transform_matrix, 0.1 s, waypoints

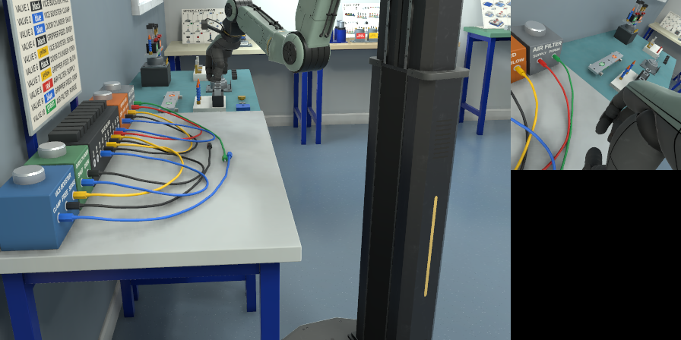R 248 -566 1012, 19 7 -98, 1 -100 -7, 12, tips 22 34 129, 23 78 131, 8 52 89, -14 48 80. Base. Camera 668 1138 1357, -29 -89 -35, -95 32 -1
matrix: 0.981 0.009 0.193 0.248 -0.005 -0.997 0.073 -0.566 0.194 -0.072 -0.978 1.012; gripper: 0.012; thumb: 0.022 0.034 0.129; index: 0.023 0.078 0.131; middle: 0.008 0.052 0.089; ring: -0.014 0.048 0.080
base: 0.000 0.000 0.000

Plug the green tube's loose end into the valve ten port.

matrix: 0.975 0.124 0.184 0.252 0.108 -0.990 0.095 -0.536 0.194 -0.073 -0.978 1.004; middle: 0.008 0.053 0.089
